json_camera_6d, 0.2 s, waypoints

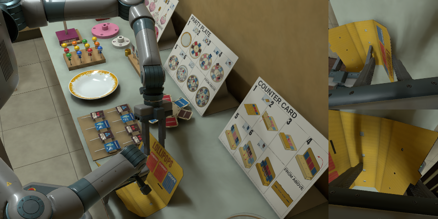R -144 285 1320, -20 54 82, -84 33 -42, 123. L -35 139 1328, 1 96 29, 82 -18 54, 50. Base. Camera 1091, -1 -76 -65
{"right": {"position": [-0.144, 0.285, 1.320], "rotation": [0.501, 0.774, -0.387, -0.843, 0.335, -0.421], "gripper": 0.123}, "left": {"position": [-0.035, 0.139, 1.328], "rotation": [-0.567, -0.233, 0.790, 0.823, -0.176, 0.540], "gripper": 0.050}, "base": [0.000, 0.000, 0.000]}

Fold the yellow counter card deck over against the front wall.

{"right": {"position": [-0.145, 0.289, 1.324], "rotation": [0.494, 0.776, -0.391, -0.843, 0.316, -0.436], "gripper": 0.123}, "left": {"position": [-0.040, 0.143, 1.327], "rotation": [-0.581, -0.231, 0.780, 0.813, -0.114, 0.571], "gripper": 0.050}, "base": [0.000, 0.000, 0.000]}
